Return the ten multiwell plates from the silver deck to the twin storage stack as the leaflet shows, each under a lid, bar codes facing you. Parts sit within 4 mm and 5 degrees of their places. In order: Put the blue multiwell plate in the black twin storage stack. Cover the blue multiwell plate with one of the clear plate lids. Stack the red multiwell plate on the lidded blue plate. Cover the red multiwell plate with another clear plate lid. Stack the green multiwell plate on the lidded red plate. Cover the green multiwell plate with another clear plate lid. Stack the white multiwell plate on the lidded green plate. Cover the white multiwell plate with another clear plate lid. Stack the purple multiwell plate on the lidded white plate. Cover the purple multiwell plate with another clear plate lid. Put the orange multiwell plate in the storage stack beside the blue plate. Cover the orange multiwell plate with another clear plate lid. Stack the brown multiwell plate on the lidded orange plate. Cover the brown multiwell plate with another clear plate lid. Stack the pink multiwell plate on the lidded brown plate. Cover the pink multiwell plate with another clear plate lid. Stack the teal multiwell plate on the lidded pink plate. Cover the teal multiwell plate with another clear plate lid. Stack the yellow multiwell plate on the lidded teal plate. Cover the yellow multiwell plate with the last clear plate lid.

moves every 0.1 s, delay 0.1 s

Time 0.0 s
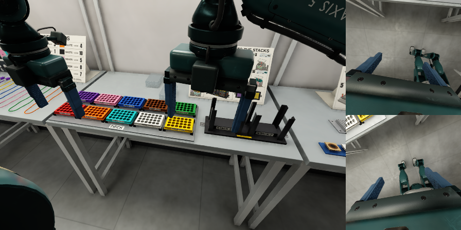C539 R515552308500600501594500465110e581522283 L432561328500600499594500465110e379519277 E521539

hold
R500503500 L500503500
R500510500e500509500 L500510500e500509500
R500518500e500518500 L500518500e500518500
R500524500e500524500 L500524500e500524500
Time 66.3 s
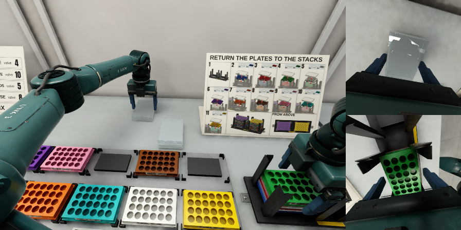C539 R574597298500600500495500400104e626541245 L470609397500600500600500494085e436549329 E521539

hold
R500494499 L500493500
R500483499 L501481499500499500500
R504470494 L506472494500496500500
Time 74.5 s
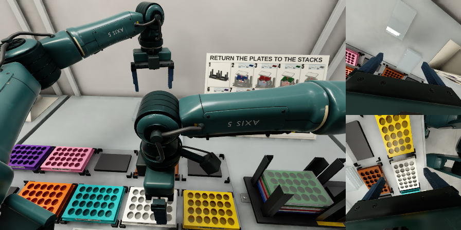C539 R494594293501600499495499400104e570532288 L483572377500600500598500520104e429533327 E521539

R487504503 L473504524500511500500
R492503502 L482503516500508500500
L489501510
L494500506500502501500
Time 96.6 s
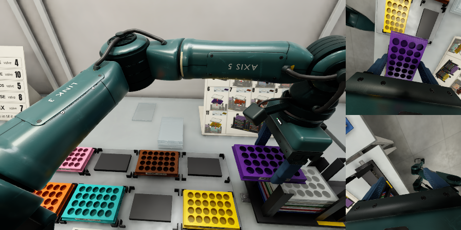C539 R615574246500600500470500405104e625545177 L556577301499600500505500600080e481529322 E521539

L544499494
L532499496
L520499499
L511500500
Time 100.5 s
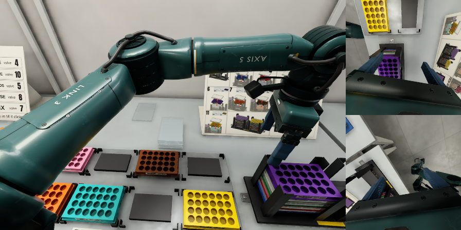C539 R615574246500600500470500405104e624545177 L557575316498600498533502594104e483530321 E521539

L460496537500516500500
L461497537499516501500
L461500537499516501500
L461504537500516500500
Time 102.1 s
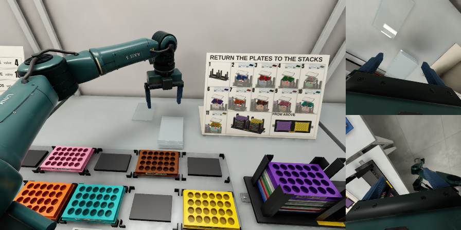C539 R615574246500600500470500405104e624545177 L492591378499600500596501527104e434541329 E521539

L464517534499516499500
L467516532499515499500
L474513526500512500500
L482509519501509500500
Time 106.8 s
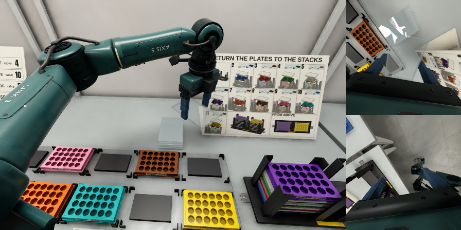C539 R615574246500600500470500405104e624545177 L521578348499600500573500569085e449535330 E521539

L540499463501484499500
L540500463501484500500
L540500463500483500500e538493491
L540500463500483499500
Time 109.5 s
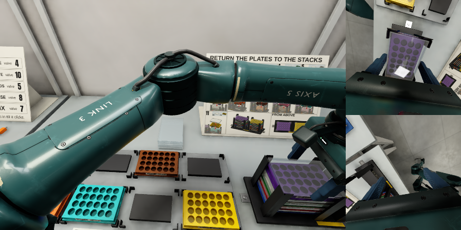C539 R615574246500600500470500405104e624545177 L575586298500600500506500600085e500534311 E521539

hold
hold
hold
L500501500501500501519
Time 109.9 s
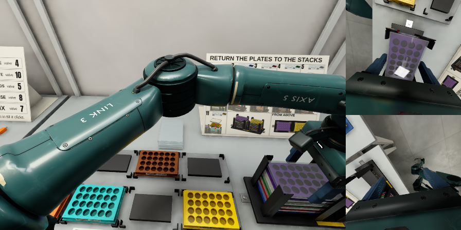C539 R615574246500600500470500405104e624545177 L575588298501600499506500600085e500535311 E521539

hold
hold
hold
hold
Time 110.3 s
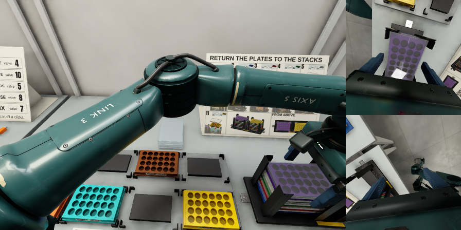C539 R615574246500600500470500405104e624545177 L575588298500600500506500600104e500535311 E521539

hold
L499494500
L498483501
R496500503 L488475503
R488501510 L471475506500502500500
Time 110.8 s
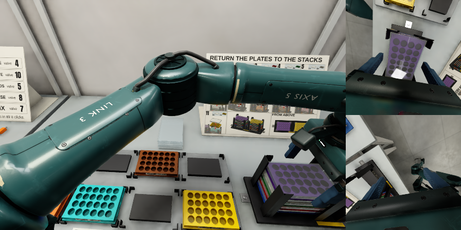C539 R614574246500600500470500405104e625545177 L574583298500600500506500600104e498532312 E521539

R477503519 L455482509500503500500
R466504527 L447491511499503500500
R461505532 L445497511499503501500
R459505533 L445499511499503501500
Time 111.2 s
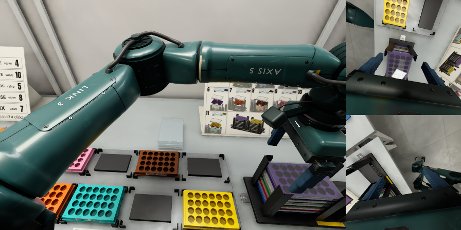C539 R604576255500600500470500405104e630541191 L555577302501600500510500600104e480529323 E521539

R459505533500500501500 L445500510500503501500
R458505532e505485558 L444500510500503501500
R457505530 L444500510499503501500
R456505528500500500500 L444499511499503501500
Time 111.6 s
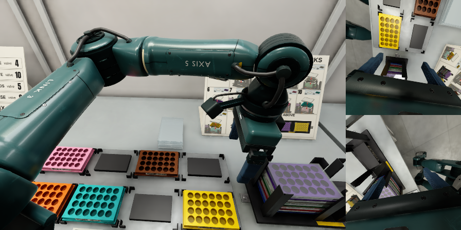C539 R589578267500600500470500405104e633537209 L535576306501600501514499599104e463530328 E521539

R454506526 L444499510499503501500
R454506524 L445500510499503501500
R453506522 L445500510499503501500
R452506520e476492555 L445499510499503501500
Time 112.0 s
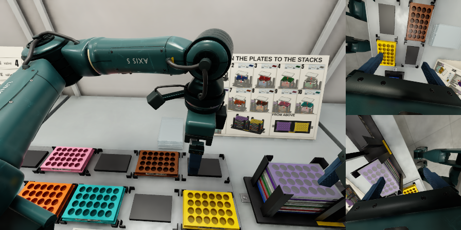C539 R567580279500600500470500405104e627532241 L509576311500600500519500598104e433533328 E521539

R451506518e472492552 L445499510500503501500
R450506517e469493549 L445499510500504501500
R450506515 L445499510499503501500
R450506514 L445499510499503501500
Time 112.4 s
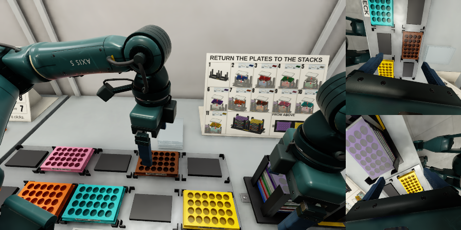C539 R549582286500600500470500405104e618529257 L489575315500600501523499597104e415535322 E521539

R450507513500500500500 L446499510499503500500
R450508513 L446499509499503500500
R450509513 L446499510499503501500
R450510514 L446499510500503501500
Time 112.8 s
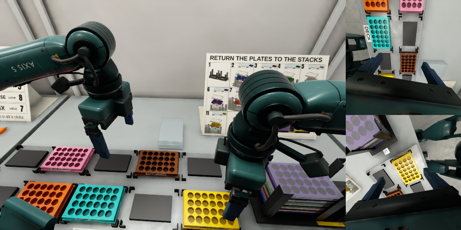C539 R528585292500600499470499405104e600529275 L465575320501600500527500596104e393539307 E521539

R451512514 L446499510500503500500
R451513514 L446499510500503500500
R454513513 L448499510499503501500
R459513512 L452499509499503501500
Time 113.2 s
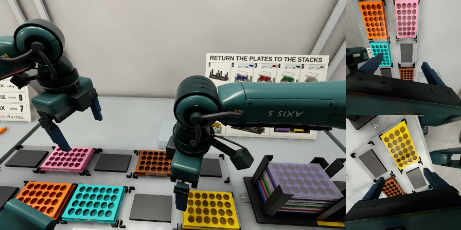C539 R507590298500600499470499405104e580531286 L442575325501600500532499595104e379541288 E521539

R468511511 L460499508500502500500
R477508508 L471499505500501500500
R486505505 L482499503500501500500
R492504503 L490499502
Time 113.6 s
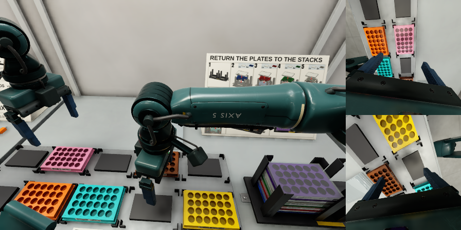C539 R493595302500600499470499405104e566534289 L425574328501600500534500594104e375542276 E521539

R496502501 L495500502
hold
hold
hold
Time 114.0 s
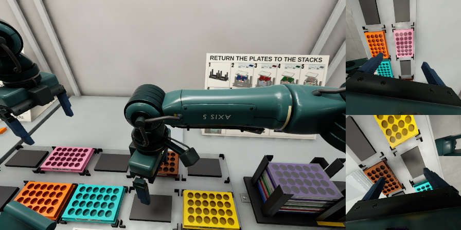C539 R490596303500600499470499405104e563535290 L422574329500600500535500594104e374542274 E521539

B500501501
B499505504
B497511508
B495517512
B494522516
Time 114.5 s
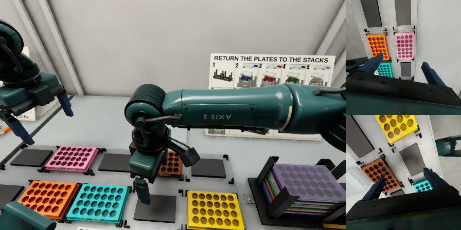C539 R490596303500600499470499405104e564535289 L422574329500600500535500594104e375542275 E521539

B493526519
B492530522
B491533524
R499500500 B490535526
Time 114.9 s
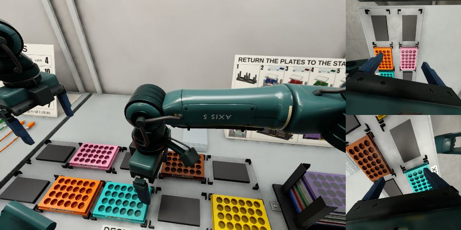C539 R490596303500600499470499405104e563535290 L422574329500600500535500594104e374542275 E521539

B490537527
B490537527
B490536527
B490535526
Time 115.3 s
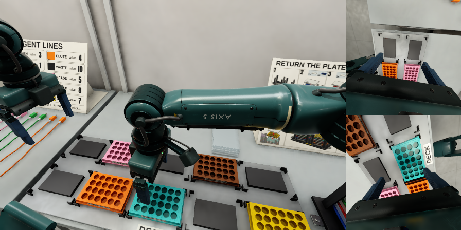C539 R490596303500600499470499405104e566535289 L422574329500600500535500594104e377542275 E521539

B491533524
B492529521
B494525519
B495521516
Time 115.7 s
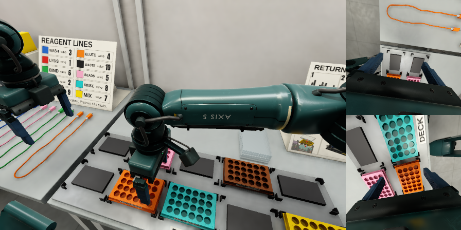C539 R490596303500600499470499405104e564535290 L422574329500600500535500594104e374542275 E521539

B496516512
B497510507
R501500500
hold
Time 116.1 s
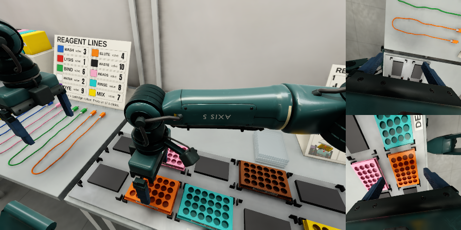C539 R490596303500600499470499405104e564535290 L422574329501600500535500594104e375542275 E521539

hold
hold
hold
E493501
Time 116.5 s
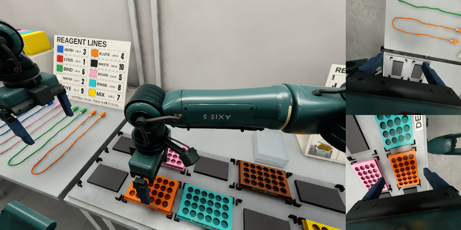C539 R490596303500600499470499405104e563535290 L422574329500600500535500594104e374542275 E521539

E471503
E439507
E406511
E387513
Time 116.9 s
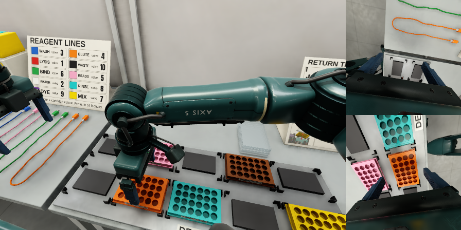C540 R480595301500600499484499401104e554535298 L408574316500600500521500598104e369541256 E512539

E385513
E404511
E437507
hold
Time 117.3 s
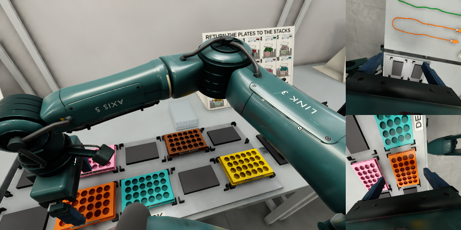C543 R448594283500600499532499405104e515533316 L378573264500600500473500596104e371540192 E485543

hold
hold
hold
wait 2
R498511497
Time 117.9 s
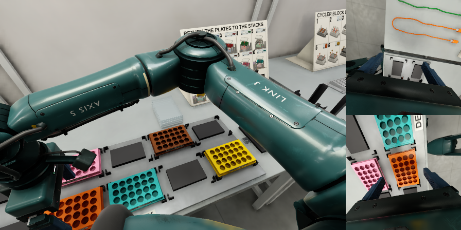C543 R446594281500600499536499407104e511533316 L376573258500600500469500595104e373540186 E482543

R495522494
R495526495
R497523497
R499518498501500500500
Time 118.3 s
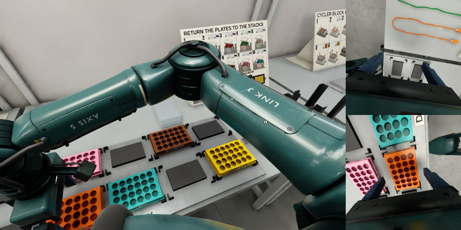C543 R444602279500600499536499407104e509538315 L376573258500600500469500595104e373540186 E482543

R500512499
hold
hold
R500500500
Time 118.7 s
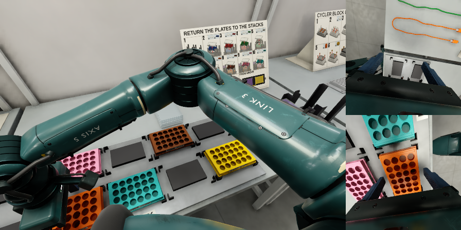C543 R444607279500600500536500407104e508540314 L376573258500600500469500595104e373540186 E482543

hold
R500500500500500500466
hold
hold
hold
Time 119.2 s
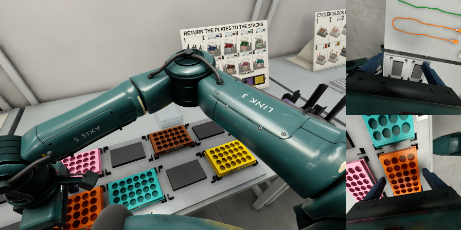C543 R444607279500600500536500407094e508540314 L376573258500600500469500595104e373540186 E482543

hold
hold
R500498500
R501489501
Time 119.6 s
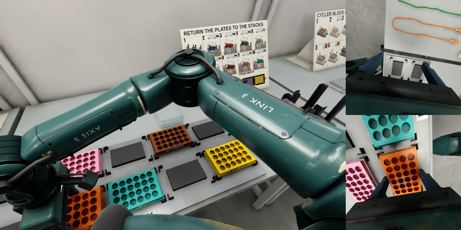C543 R444607279500600500536500407080e508539314 L376573258500600500469500595104e373540186 E482543

R504478502
R516471508
R531470514
R543476519
